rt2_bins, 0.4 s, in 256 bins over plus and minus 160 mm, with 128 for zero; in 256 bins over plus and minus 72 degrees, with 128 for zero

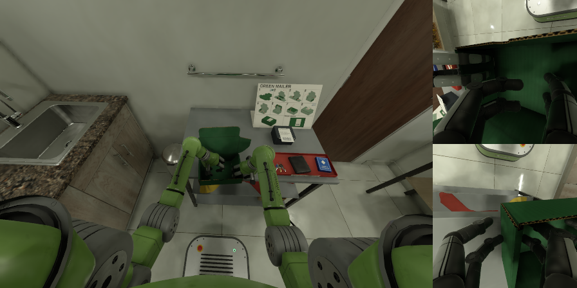R 473 -116 828, 11 25 -96, -13 96 23, 48, tips 18 -27 146, 18 38 147, -18 35 146, -18 -10 146. L 489 -10 858, 2 -56 -83, 1 83 -56, 41, tips 20 73 146, 18 17 120, -18 17 120, -18 78 145. Base. Camera 105 4 1573, 61 3 -79, 5 -100 0

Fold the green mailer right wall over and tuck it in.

0 128 128 128 128 127 127 255 128 142 121 128 104 116 128 104 116 128 149 108 128 128 128 128 128 128 173 128 128 128 128 128 128 128 128 128 128 128 128 128 128 128
